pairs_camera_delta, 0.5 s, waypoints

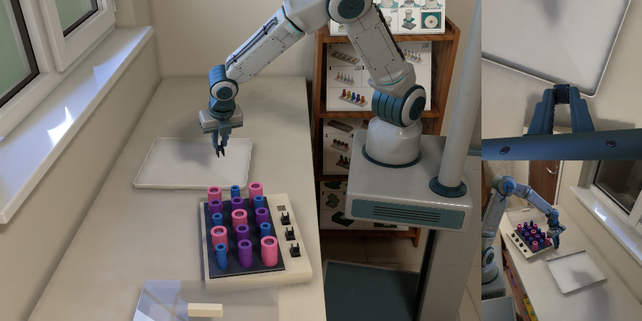R -60 -51 1353, -7 63 77, 95 -20 25, 16. Base. Camera 841, -5 -85 -53

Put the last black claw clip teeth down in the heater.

position x=+147 y=+65 z=-106 rotation rx=+0.7 ry=+8.3 rz=+5.2 grip=-6 | base forward=+0 left=+0 turn_left=+0.0
